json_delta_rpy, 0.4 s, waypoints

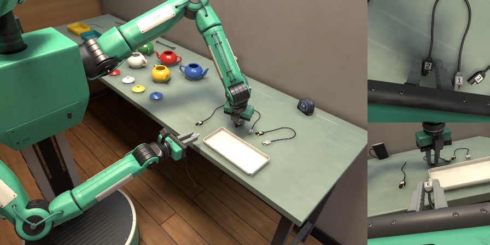R 404 409 60, 9 99 -9, 100 -9 0, 16. L 438 656 17, -12 37 -92, 96 29 0, 24. Camera 956 -152 759, -57 53 -63, 68 73 0

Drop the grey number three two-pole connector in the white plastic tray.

{"right": {"position": {"x": 0.9, "y": 9.6, "z": 0.6}, "rotation": {"roll": 0.0, "pitch": -0.1, "yaw": 0.0}, "grip": 0.00}, "left": {"position": {"x": 1.1, "y": -8.0, "z": 16.7}}}
